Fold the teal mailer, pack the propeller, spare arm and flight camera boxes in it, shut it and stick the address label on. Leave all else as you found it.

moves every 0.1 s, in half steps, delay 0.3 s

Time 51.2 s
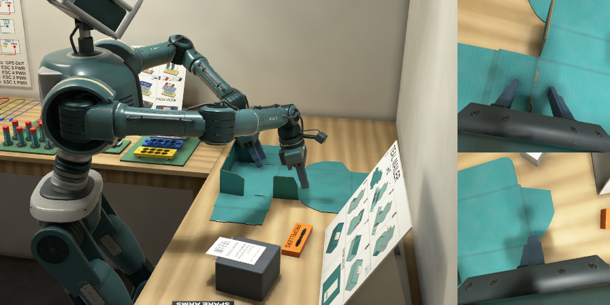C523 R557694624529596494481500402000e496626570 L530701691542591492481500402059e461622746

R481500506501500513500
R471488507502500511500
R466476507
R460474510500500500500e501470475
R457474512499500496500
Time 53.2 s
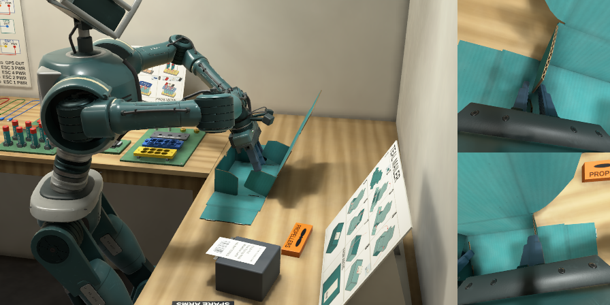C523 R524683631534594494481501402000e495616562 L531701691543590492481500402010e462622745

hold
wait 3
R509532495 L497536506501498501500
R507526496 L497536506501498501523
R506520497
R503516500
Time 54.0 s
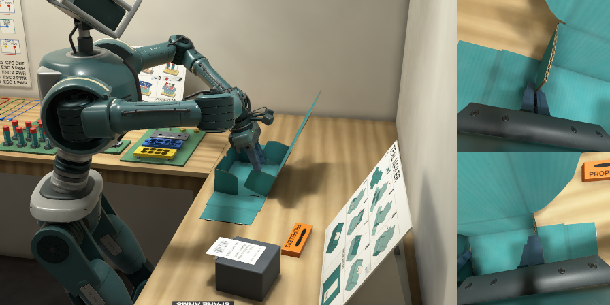C523 R524683631534594494481501402000e495615562 L531701691542590491480500402003e462622745

R504516499
hold
hold
R504516499
R500518500
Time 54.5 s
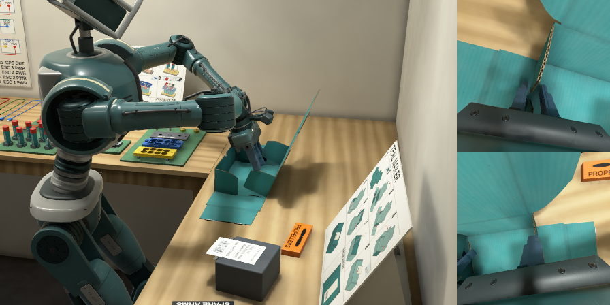C523 R523683631534594494481501402000e495615562 L531701690542590490479499402024e462622745

R494522503
R487526504
R481530503
R480532505
R481532503
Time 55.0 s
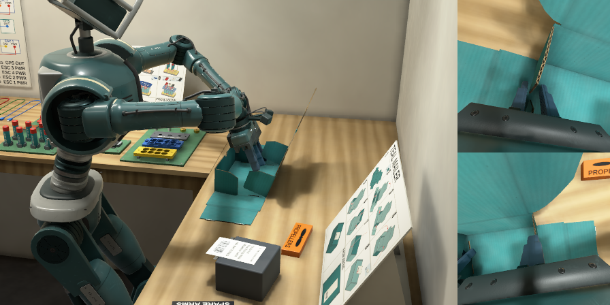C523 R521684631534594494481501402000e495616562 L531701690543590490479499402024e462622745

R489530502
R496526501 L498536515503498503476
R504522499
hold
hold
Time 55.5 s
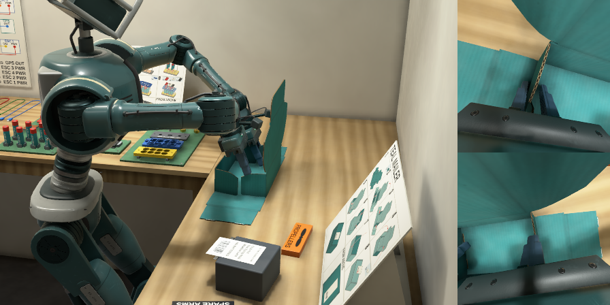C523 R516687633535594494481501402000e495618564 L531701690543590490480499402024e462622745

hold
hold
hold
hold
hold
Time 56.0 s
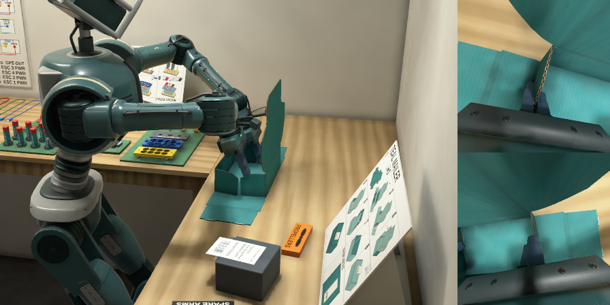C523 R516687633535593494481501402000e496618564 L532701691542590490479499402003e462622746

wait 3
R504508499
R500496497
R493478487
R485464475500500503500e496472471
R475476449501502507500e491476443
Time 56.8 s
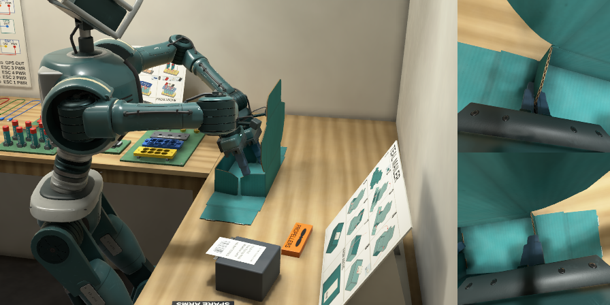C523 R515687633534594493481500402000e495617564 L532701691542590490478499402003e461622746

R471500424502504514500e485494419
R475518411505506523500e478508408
R483526410506508527500
R484534412506508527500
R480540416503504524500
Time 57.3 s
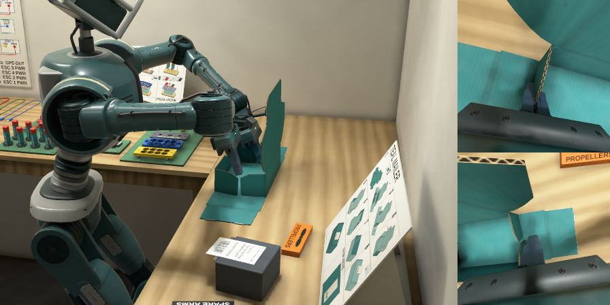C523 R508683617525597495478501402000e492614547 L532701691542590490478499403003e461622746

R477546418503502521500
R474548424504502516500
R479542438502500511500
R486530458501500510500e475506466
R495516480
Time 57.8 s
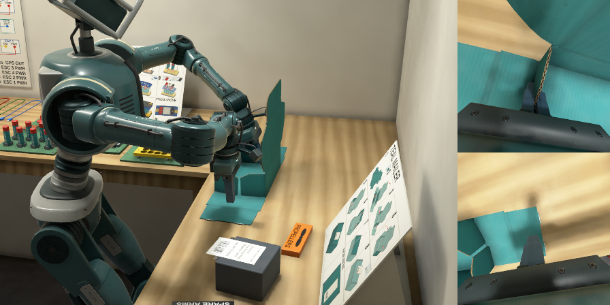C523 R501694592504600500474500403000e481621523 L532701690542590490478499403003e461622746

hold
R503502500
hold
R504506502
R504520502 L497536506
R504536504 L498536504
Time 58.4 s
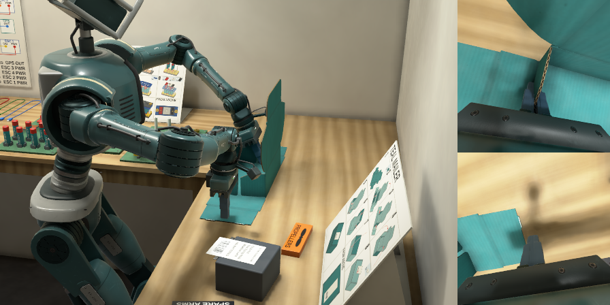C523 R499697587500600500474500403000e478622519 L532701690542590490478499403003e461622746

R505540506 L499536501
R505536506 L501536499
R504526504
R504516504
R504516507501500501500
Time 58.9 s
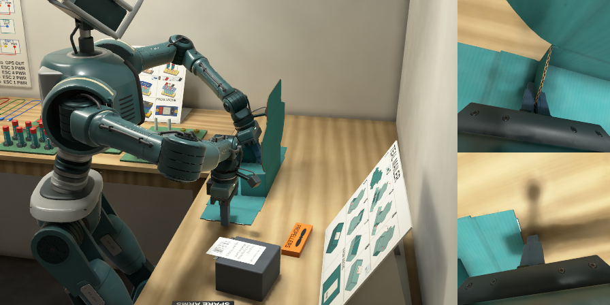C523 R499704588500600500474500403000e479626520 L532701690543590490478500402003e462622746

R507516513
R508516517
R509516522
R510516526
R510516529
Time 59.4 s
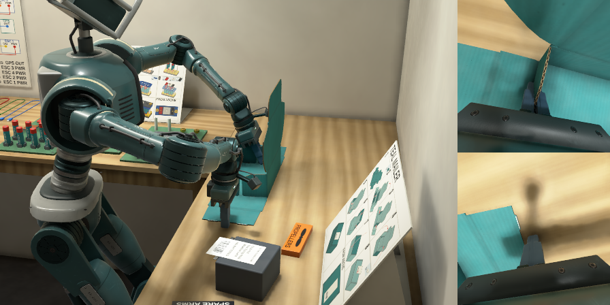C523 R499705588499600498474498404000e480626522 L532701690543590491479500402003e462622745

R509512524
R508506520507500499500
R508498514514500495500
R508488514524500494500
R509476519533500492500
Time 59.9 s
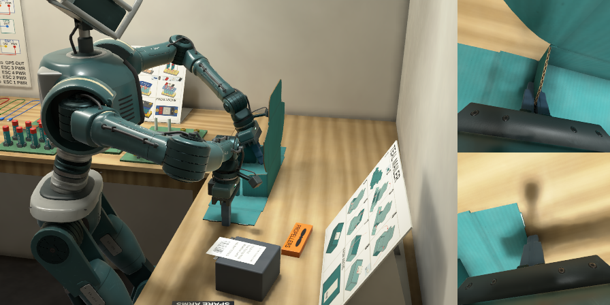C523 R500705591499600499474499403000e481627523 L532701690543590491479500402003e462622745

R510468523539500489500e457496453
R511464530540498488500e458496457
R514464539540498488500e463504466
R519470556533498492500e488506487
R521478570526500495500
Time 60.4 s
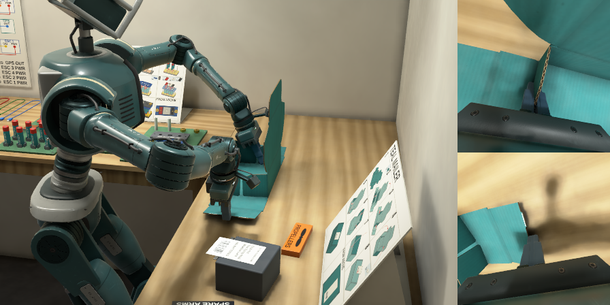C523 R500698593507597525475526407000e471626512 L532701690543590491479500402003e462622745

R520492560514500498500
R515514549
R510528532
hold
hold
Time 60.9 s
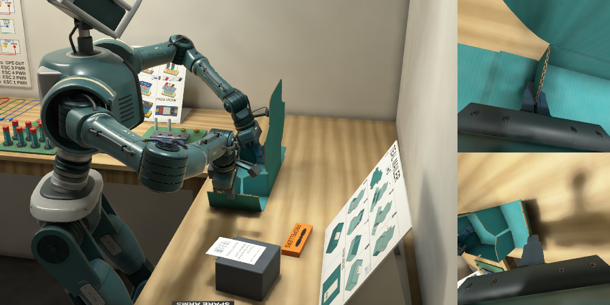C523 R504689605512589543477545413000e472626513 L532701691543590491479500402003e462622745

hold
R507524505498500504500
R509510498498498504500
R511490485
R510474469497496503500
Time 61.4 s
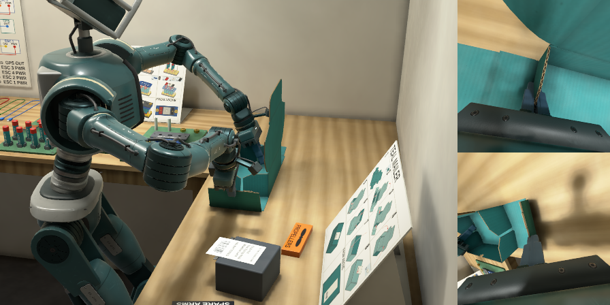C523 R504690605512590542478544413000e472627513 L532701691543590491479500402003e462622745

R499482446490498504500
R490504430481500506500
R489522437480500505500e479490484
R489526450481500506500e489490491
R496516466
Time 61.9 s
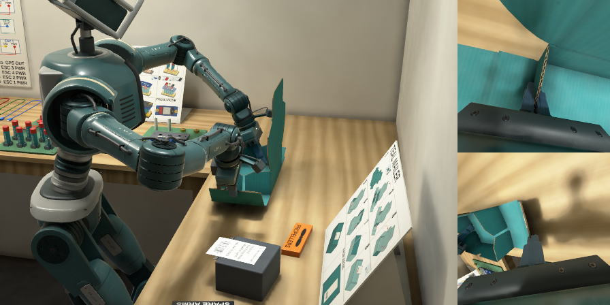C523 R504687596509592538479539410000e468625509 L532701688542590487479496402003e462622745

R502506493494500503500
hold
hold
L498536515503496503500
hold
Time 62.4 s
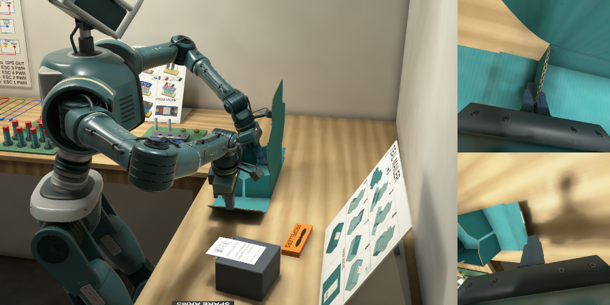C523 R502690589507595530478531408000e466623507 L532701688543590490479499402003e463622745

hold
R504504504
hold
hold
hold
R510512496 L498536513
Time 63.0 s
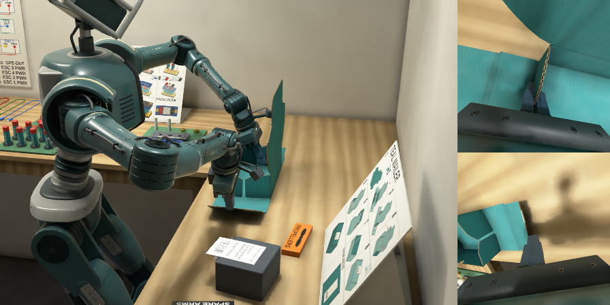C523 R503691590507595530478531408000e466623508 L532701688543590491479499402003e463622745

R516522491500498500500 L500536508
R517538495500496500500 L501536504
R517544506 L501536501
R516520526507498499500 L501536501
R515488543517500498500 L501536501
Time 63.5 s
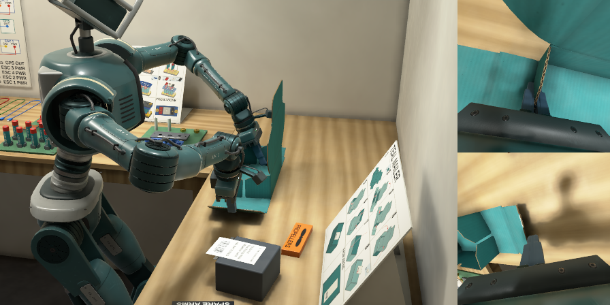C523 R505695588507595530479531407000e466625508 L532701688543590491480500402003e463622744

R515476554519500497500
R515480557516500496500
R515492549510500499500
R513504535e522502521
R509506519e514496512
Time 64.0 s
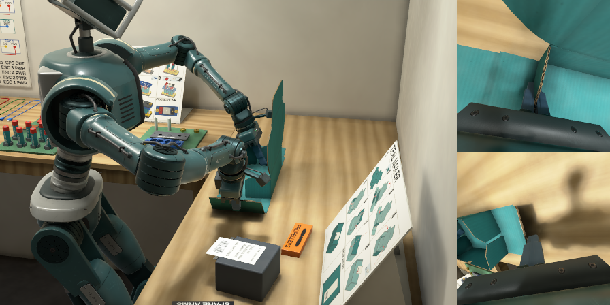C523 R508694599509591541481542411000e470628511 L532701688543590491480500402003e464622744

R505504509
hold
hold
R511516503493500501500
R517528504487500504500
R522538504480500505500
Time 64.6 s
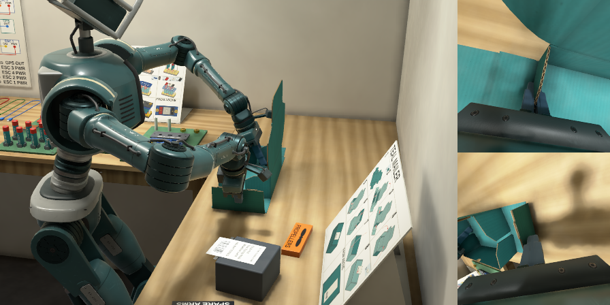C523 R509694604510590543481544412000e473628514 L532701688543590491480500402003e464622744

R525544504476500506500
R525542507476500506500
R521534508480500505500
R516522512487500504500
R514508515
